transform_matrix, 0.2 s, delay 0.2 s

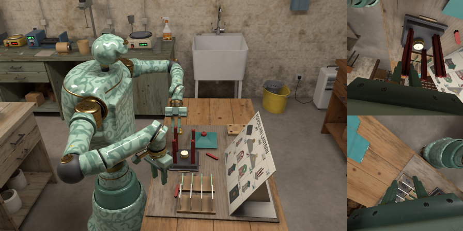R 374 -387 1064, 0 0 -100, -81 59 0, 40. L 373 14 1001, 4 -66 -75, 100 6 0, 17. Base. Camera 581 -1159 1839, -15 83 -53, 99 15 -4
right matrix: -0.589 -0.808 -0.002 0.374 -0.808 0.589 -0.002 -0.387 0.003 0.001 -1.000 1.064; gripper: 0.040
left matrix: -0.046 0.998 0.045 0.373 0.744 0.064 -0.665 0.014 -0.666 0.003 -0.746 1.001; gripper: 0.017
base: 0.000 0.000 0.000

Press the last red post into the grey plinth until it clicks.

right matrix: -0.589 -0.808 -0.003 0.374 -0.808 0.589 -0.002 -0.387 0.003 0.001 -1.000 1.064
left matrix: -0.046 0.998 0.045 0.372 0.744 0.064 -0.665 0.014 -0.667 0.003 -0.745 0.990; gripper: 0.000
